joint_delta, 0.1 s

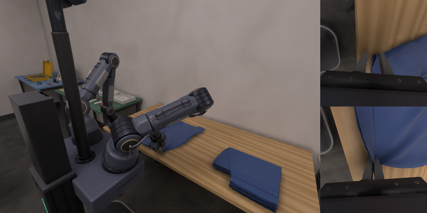R joints 25 61 33 136 48 -58 28, 371 -142 822, 41 0 -91, 91 0 41, 3. L joints -12 49 -28 143 -7 -34 90, 345 225 830, 41 0 -91, 91 0 41, 28. Torso joints 562. Base. Camera -277 -639 1458, 72 57 -38, 63 -78 2

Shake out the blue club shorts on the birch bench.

R499501499499501500499497 L473451479505495558477503
